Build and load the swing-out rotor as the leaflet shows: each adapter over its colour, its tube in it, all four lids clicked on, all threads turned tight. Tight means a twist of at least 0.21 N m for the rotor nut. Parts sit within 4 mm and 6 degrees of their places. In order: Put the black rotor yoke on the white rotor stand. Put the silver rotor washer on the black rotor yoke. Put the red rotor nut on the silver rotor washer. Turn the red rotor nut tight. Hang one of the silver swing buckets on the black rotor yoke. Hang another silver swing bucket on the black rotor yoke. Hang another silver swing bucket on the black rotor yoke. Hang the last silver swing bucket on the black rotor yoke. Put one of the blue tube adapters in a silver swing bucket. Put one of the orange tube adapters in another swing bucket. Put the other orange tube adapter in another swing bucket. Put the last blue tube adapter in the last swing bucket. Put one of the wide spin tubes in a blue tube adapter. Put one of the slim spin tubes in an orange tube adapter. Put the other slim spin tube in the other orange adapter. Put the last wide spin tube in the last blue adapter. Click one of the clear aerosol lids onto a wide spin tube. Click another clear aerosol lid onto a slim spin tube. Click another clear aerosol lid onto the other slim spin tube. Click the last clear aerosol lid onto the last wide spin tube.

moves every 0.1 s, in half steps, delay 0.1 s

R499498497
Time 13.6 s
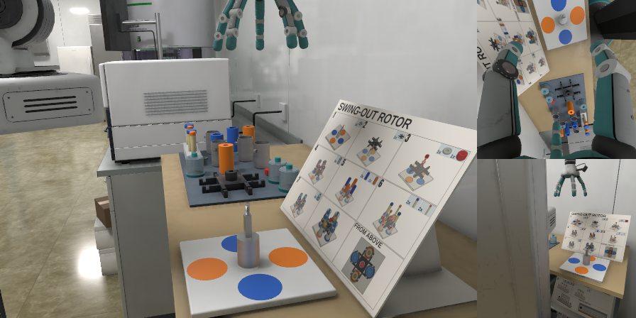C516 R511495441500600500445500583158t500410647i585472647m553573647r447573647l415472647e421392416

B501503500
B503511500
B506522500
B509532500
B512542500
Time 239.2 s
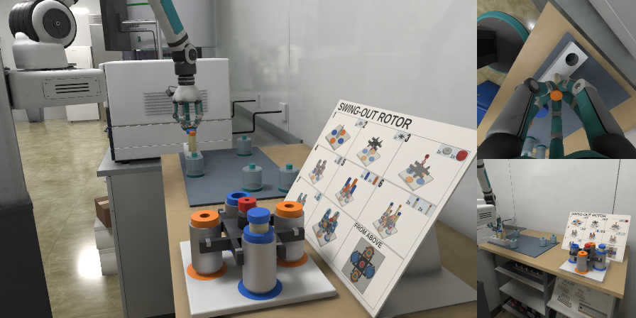C516 R454562590501600500600499495019t500484647i516495648m510514648r490515648l483495648e419417541

Rt500510493i485505490m491487490r509487490l515505490
R501494498t500513493i482506488m489485489r511485489l518506489
R499476497t500512493
R499454497
R499428497
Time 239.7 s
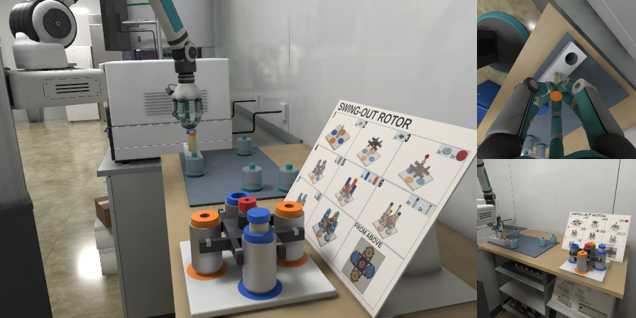C516 R454559590500600500600500495016t500484646i515495646m509513646r490513646l484494646e419416540

R500408496
R500398496
R501398492
R506412466
R511434433
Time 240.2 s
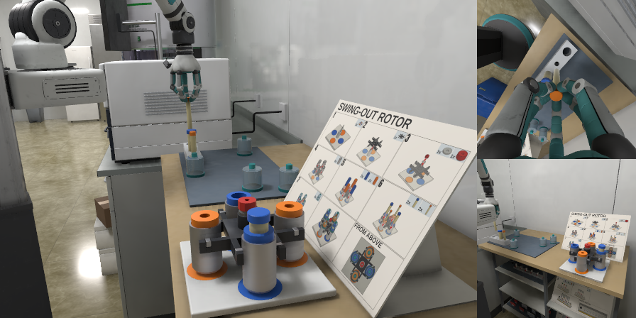C516 R454534589501600500600499495016t500484646i515495646m509513646r491513646l484494646e410405528

R514460408
R516478398
R516490394
R516496394i484507490m491485490l516507490
R516500394
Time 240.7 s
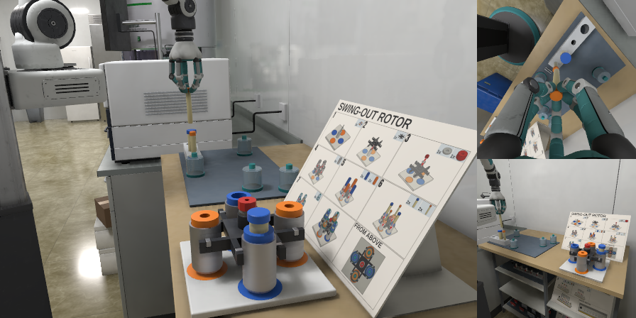C516 R458526563500600501600500495016t500484646i515495646m509513646r491513646l484494646e404396511

R516500394
R517500392
R517500392
R517500392
R516502394
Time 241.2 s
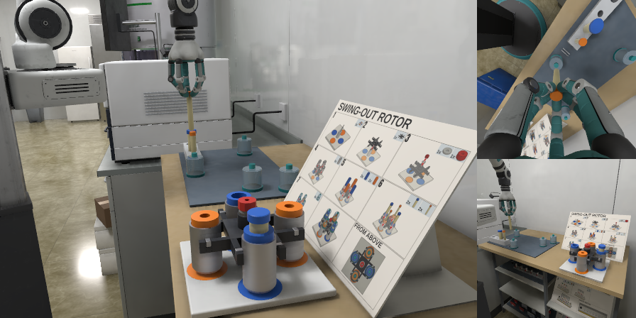C516 R463527532500600501600500495016t500484646i515495646m509513646r491514646l484495646e398393498

R516502394
R517500392
R517500392
R518500393
R518500393
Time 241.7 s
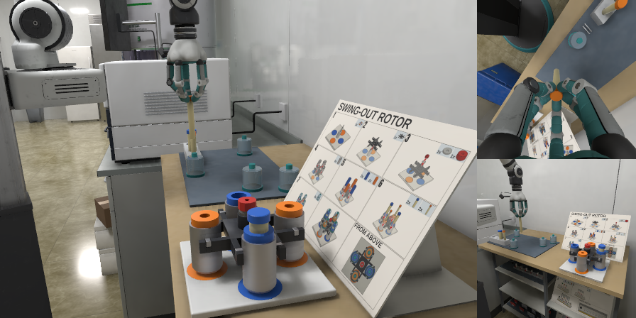C516 R467527506500600501600500495016t500484646i515495646m509513646r491514646l484495646e396392493

R516500394
R516502394
R518502393
R518500393
R518500393
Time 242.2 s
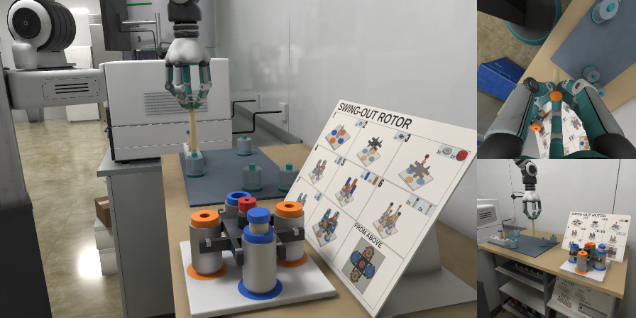C516 R471527477500600501600500495016t500484646i515495646m509513646r491514646l484495646e399393488

R518502395
R518502393i483507489r509485490
R518500393
R518500393
R518500395
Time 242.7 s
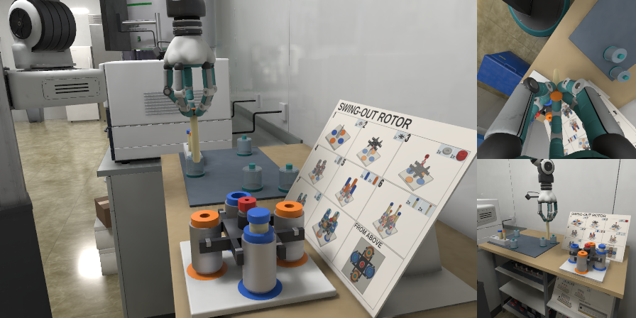C516 R476528445501600501600500495016t500484646i515495646m509513646r490513646l484495646e409396477

R518502395
R516502394
R516502394498500499500
R517502397
R516504398
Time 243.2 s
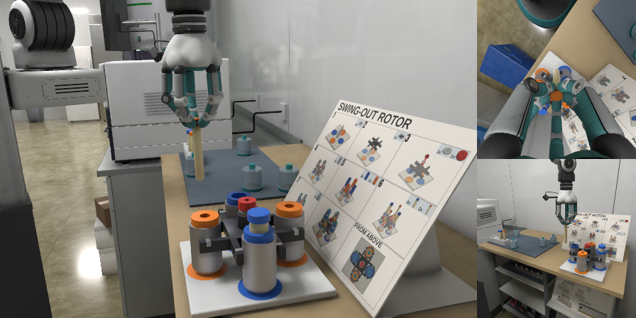C516 R480528419501600501600499495016t500484646i515495646m509513646r490513646l484495646e416401467

R515510407
R511514420
R508520445
R503522467
R502512486
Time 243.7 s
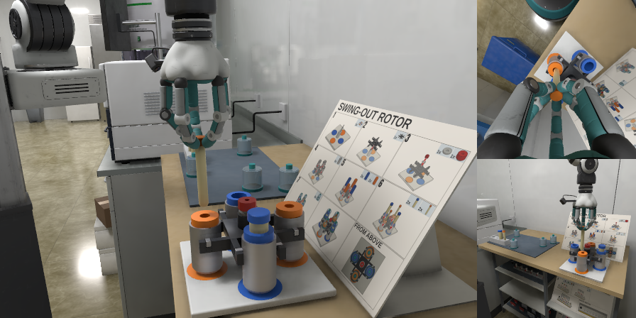C516 R484533397501600501600500495016t500484646i515495646m509513646r490513646l484495646e422409454

hold
R499498502
R498498504498500499500
hold
hold
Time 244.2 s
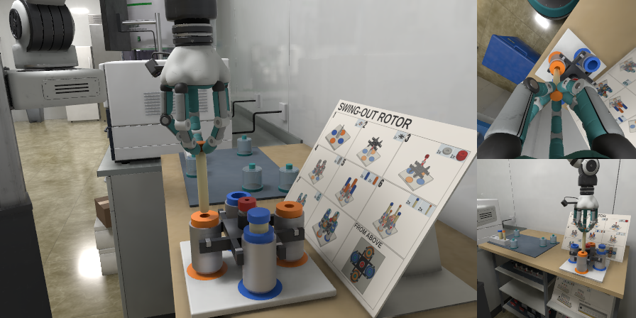C516 R484534396501600500600499495016t500484646i515495646m509513646r490513646l484495646e423410452

hold
hold
R497498503
R498498506
hold
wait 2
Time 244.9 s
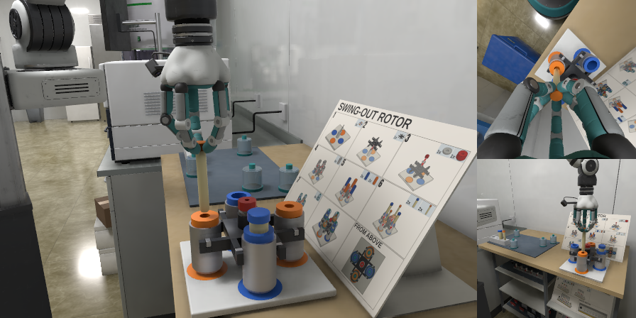C516 R484534396501600499600499495016t500484646i515495646m509513646r490513646l484495646e423410453

R498502504
R500506504501500503500
R500506504
R499506502
R497506501
R497510501
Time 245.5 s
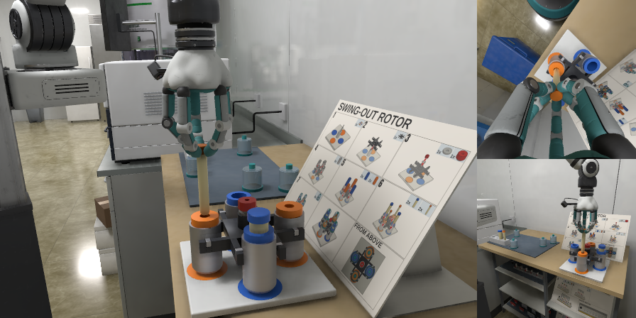C516 R484535397500600500600500495016t500484646i515495646m509513646r490513646l484495646e424411452

R499518502
R499528502t500511494i484508489r510485489l516507490
R499540502
R499548502
R497550503
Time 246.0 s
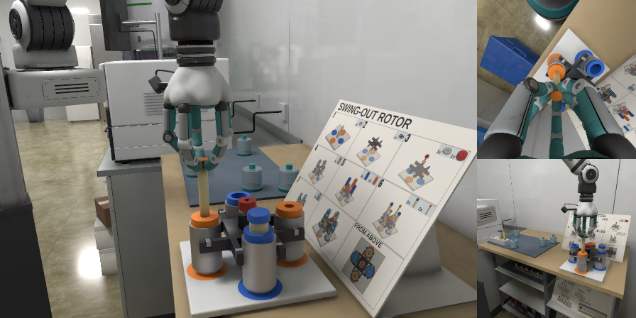C516 R484542397500600500600500495016t500484646i515496646m509513646r490513646l484495646e427414450

R497548503t500508496i487506493m493489493r507488493l512506493
R497542501t500503499i496502498m497496498r503496498l504502498
R499534502t500499500i501500500m500501500r500501500l499500500
R499524502
R499516502t500499499m500500499r500500499
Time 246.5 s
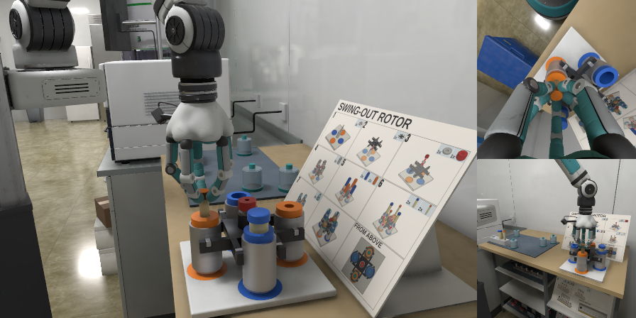C516 R484555397500600500600500495018t500483646i516495647m510514647r490514647l483494646e431420446

R497506501i500500499m501500499r499500499l499500499
Rt500497499i503499499m502502499r498502499l497499499
Rt500495501i506498500m504504500r497504500l495498500
Ri506498500r497504500
R499496502t500497501r498502501l497499501
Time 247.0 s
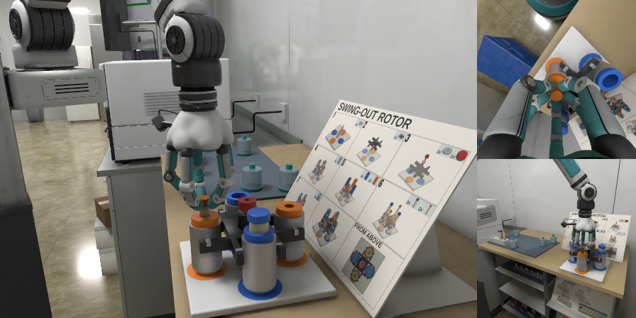C516 R484557397500600500600500495024t500480646i519494646m512516646r488517646l480493646e432421445

R500476506i501499500
R496456514t500499500
R492450544500496500500
R487458577500492500500
R485472598500490500500
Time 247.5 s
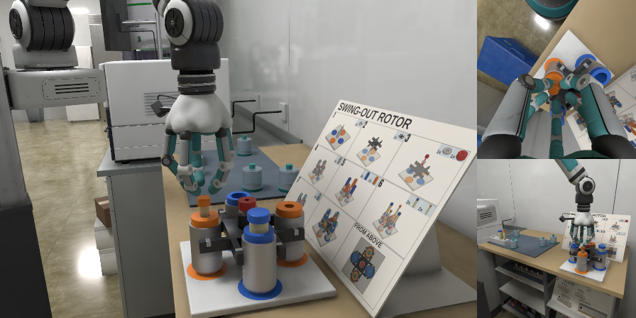C516 R483550401500600500600500496031t500477647i522493646m514519646r486519647l478492646e429416449

R482486607500490500500
R483494610502490501500
R483498610502490501500
R481500609502488501500
R481502609500488500500
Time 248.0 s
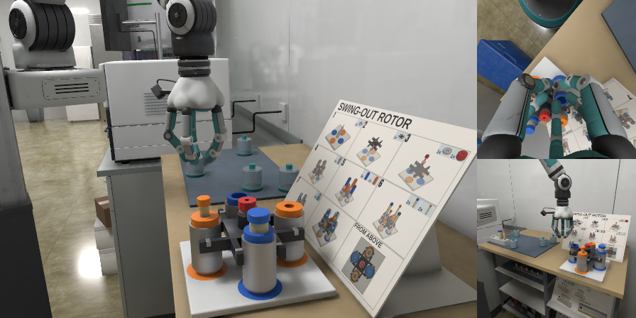C516 R479546430500600500600500505031t500477647i522493646m514519646r486519647l478492646e424405464

R483502608500490500500
R483500608502490501500
R481500609503488499500
R481502609503488499500
R482502607502490501500
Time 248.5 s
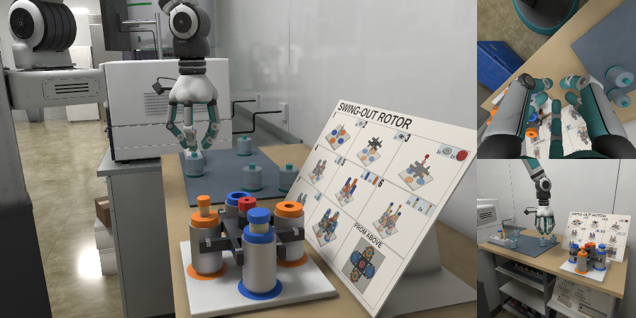C516 R475547460500600499599500516031t500477647i522493646m514519646r486519647l478492646e420400478

R483502608502490501500
R485500609503490499500
R483500608503490499500
R482502607502488501500
R483502608502488501500
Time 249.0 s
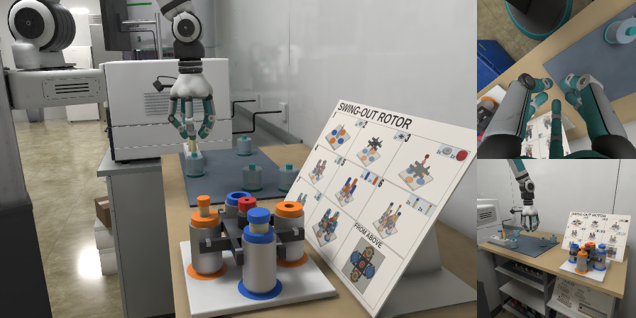C516 R470548490500600499597500526031t500477647i522493646m514519646r486519647l478492647e417398490

R485502609503490499500
R483502608503490499500
R484500606502490501500
R484500606502488501500
R485502609504488502500
